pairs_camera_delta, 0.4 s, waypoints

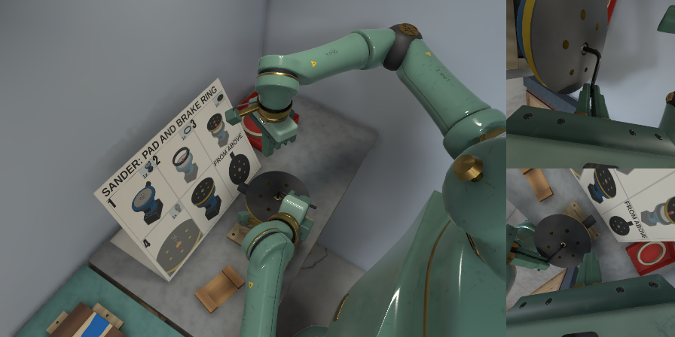R 32 -41 870, -6 59 81, -54 -70 47, 0. L 112 77 865, 42 -31 86, 28 -85 -44, 5. Base. Camera 1810, 6 -59 -81

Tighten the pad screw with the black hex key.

R: position x=+0 y=+0 z=+0 | L: position x=-14 y=+12 z=-9 rotation rx=-1.0 ry=+10.4 rz=+15.4 grip=-5
